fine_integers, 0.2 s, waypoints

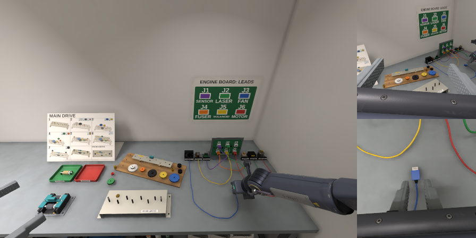R 497 -297 49, 47 0 -89, 0 -100 0, 25. L 257 325 372, 85 -52 -7, -52 -83 -17, 110. Base. Camera 62 -3 681, 87 -2 -49, -3 -100 0
49696,-29699,4855,-30486,-14,-7523,2469,25681,32539,37215,19914,-7457,19459,11000,0,0,0

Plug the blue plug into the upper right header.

50188,-29671,4205,-30487,-13,-7521,2469,25658,32546,37217,19907,-7456,19466,11000,1,1,-1
